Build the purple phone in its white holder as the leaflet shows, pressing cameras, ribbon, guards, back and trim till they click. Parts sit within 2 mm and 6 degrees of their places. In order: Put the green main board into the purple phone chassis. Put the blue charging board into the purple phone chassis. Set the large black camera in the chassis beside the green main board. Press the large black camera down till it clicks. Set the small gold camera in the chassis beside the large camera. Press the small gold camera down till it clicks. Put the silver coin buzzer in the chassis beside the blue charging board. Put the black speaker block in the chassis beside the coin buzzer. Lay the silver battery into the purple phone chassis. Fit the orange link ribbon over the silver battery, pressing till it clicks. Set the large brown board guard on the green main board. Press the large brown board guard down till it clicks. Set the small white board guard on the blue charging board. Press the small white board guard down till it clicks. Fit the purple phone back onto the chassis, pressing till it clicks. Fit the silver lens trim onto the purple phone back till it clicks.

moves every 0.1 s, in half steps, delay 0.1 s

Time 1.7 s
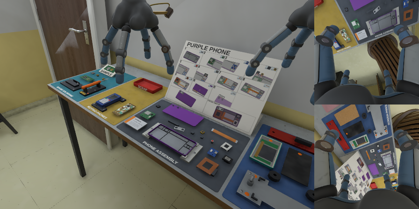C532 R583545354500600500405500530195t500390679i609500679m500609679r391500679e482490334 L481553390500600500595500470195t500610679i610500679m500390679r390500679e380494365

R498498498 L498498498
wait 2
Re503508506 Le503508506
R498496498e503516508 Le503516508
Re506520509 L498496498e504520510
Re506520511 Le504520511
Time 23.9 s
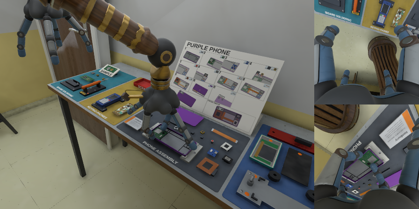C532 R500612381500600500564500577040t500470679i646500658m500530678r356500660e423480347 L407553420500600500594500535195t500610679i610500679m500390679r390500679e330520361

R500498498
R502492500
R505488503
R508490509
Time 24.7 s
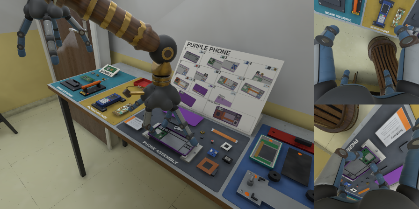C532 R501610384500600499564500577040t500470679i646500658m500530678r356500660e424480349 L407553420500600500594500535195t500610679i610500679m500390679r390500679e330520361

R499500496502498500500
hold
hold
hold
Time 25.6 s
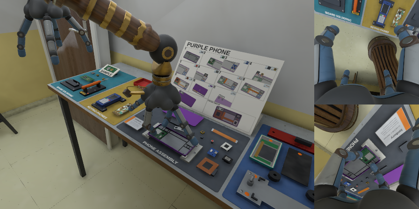C532 R501609384500600500564500577040t500470679i646500658m500530678r356500660e423480348 L407553420500600500594500535195t500610679i610500679m500390679r390500679e330520361

R539492481t500503500m500498500r498500498e521504517
R560494469t500505500m500493500
R578494460t500505500m500491500
R590494456t500505500m500496500
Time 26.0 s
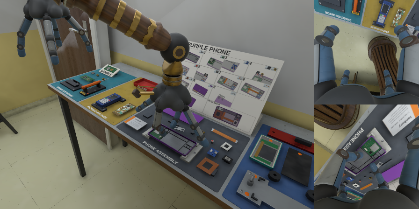C532 R511608379501600500564500577033t500474679i646500658m500526679r357500660e427481350 L407553420500600500594500535195t500610679i610500679m500390679r390500679e330520361

R592494456t500505500m500496500
R591496454t500502499i499500501m500497499r498500498e559534522
R589496454t500502500i500500499m500499500r497500497e561530524
R584494457502502500500t500502499i499500500m500498499r497500497
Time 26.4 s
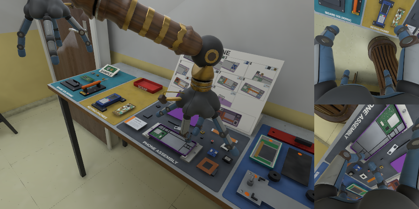C532 R531607370500600500564500577023t500479678i646500658m500521678r358500661e438489354 L407553420500600500594500535195t500610679i610500679m500390679r390500679e330520361

R575496463i497500503r498500499
R554498472t500501500i501500499m500499500r496500496
R533498482i498500502m500499500r498500498
R516498489r503500502
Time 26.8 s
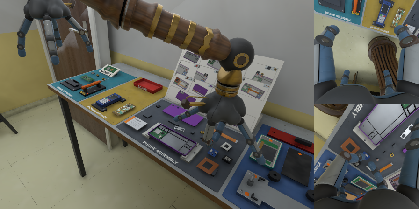C532 R545606363500600501564499577020t500480678i644500660m500520678r356500659e449495357 L407553420500600500594500535195t500610679i610500679m500390679r390500679e330520361

Ri504500497r499500499
Rt500499501m500501501r497500498
hold
hold
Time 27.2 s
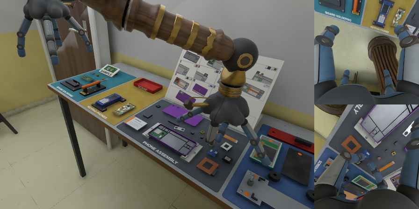C532 R547606362500600501564499577021t500480679i644500659m500520678r355500658e450496357 L407553420500600500594500535195t500610679i610500679m500390679r390500679e330520361

hold
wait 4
R502514498
R502526498
R501528496
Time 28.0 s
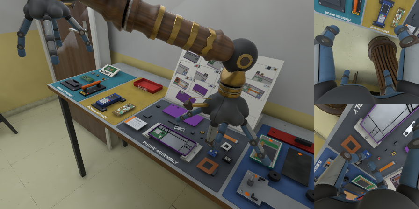C532 R546607362500600501564499577022t500479679i646500658m500521679r354500657e450497357 L407553420500600500594500535195t500610679i610500679m500390679r390500679e330520361

R501524496502502498500
R502522498
R500518498500500500500
hold
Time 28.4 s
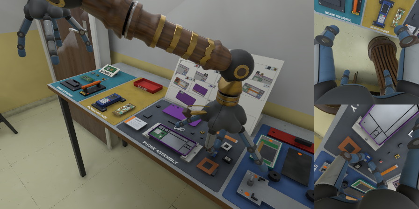C532 R547613362501600501565498576022t500479679i646500658m500521679r354500657e451499355 L407553420500600500594500535195t500610679i610500679m500390679r390500679e330520361

R502502498
Rt500504500m500497500
Rt500506500m500495500
Rt500506500m500495500
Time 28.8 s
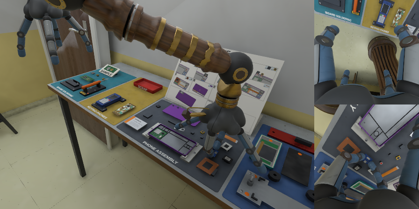C532 R546614362501600501565499576021t500480679i646500658m500521679r354500657e452500355 L407553420500600500594500535195t500610679i610500679m500390679r390500679e330520361

Rt500505499m500494499
Rt500502499i499500501m500497498r501500501
Ri497500503r503500502
Ri496500503r503500503
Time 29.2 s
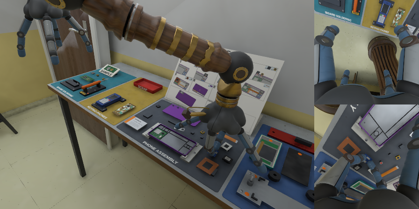C532 R546614362501600501565499576013t500485679i645500658m500518680r354500658e452500355 L407553420500600500594500535195t500610679i610500679m500390679r390500679e330520361

Ri498500502r504500503
Ri498500501r504500504
Ri497500502r502500501
hold
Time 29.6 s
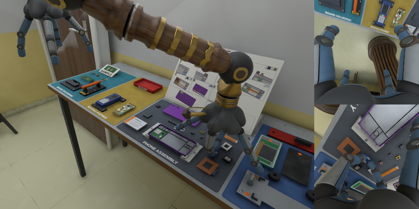C532 R546614362501600501565499576013t500485679i641500662m500518679r361500664e452500355 L407553420500600500594500535195t500610679i610500679m500390679r390500679e330520361

R502500498i498500501r499500499
R502492498i499500501r501500501
R498484498
R483478497e485482507
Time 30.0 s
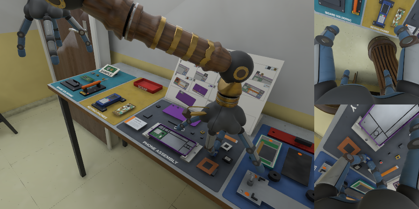C532 R547613362501600501565499576013t500485679i639500663m500518679r360500663e452499355 L407553420500600500594500535195t500610679i610500679m500390679r390500679e330520361

R467478498
R443484498
R424492497498500502500
R422496497
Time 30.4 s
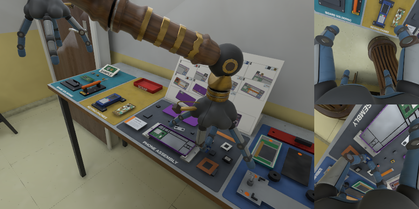C532 R537609362501600501565499576013t500485679i639500664m500518679r361500663e444495354 L407553420500600500594500535195t500610679i610500679m500390679r390500679e330520361

R431498498
R451500496e468476493
R471500499
R487500498498500502500
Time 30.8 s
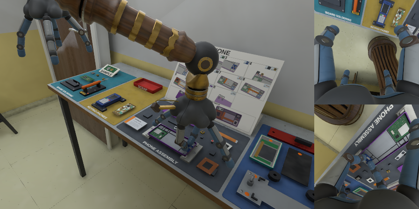C532 R523609362500600501565499576013t500485679i639500664m500518679r361500663e433489351 L407553420500600500594500535195t500610679i610500679m500390679r390500679e330520361

R498500498
hold
hold
hold
hold
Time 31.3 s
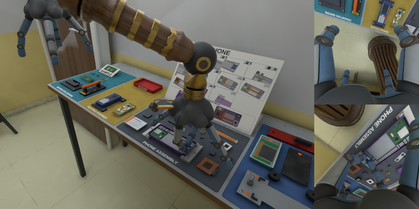C532 R522609362500600500565500576013t500485679i639500664m500518679r361500663e432488351 L407553420500600500594500535195t500610679i610500679m500390679r390500679e330520361

hold
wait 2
R500506498
R498510498
R498510498
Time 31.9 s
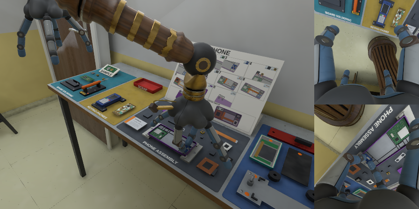C532 R522610362500600500565500576013t500485679i639500664m500518679r361500663e433488351 L407553420500600500594500535195t500610679i610500679m500390679r390500679e330520361

R500508498
hold
R502500498
Rt500500499i502500499m500498499r499500499
Rt500497499i505500496m500500499r496500496
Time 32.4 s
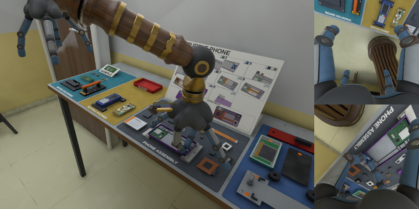C532 R522611362500600500565500576013t500485679i639500663m500518679r361500663e433489350 L407553420500600500594500535195t500610679i610500679m500390679r390500679e330520361

Rt500495500i506500495m500502500r493500494
Rt500495500i504500496m500503500
Ri504500496
Rt500499500m500501500
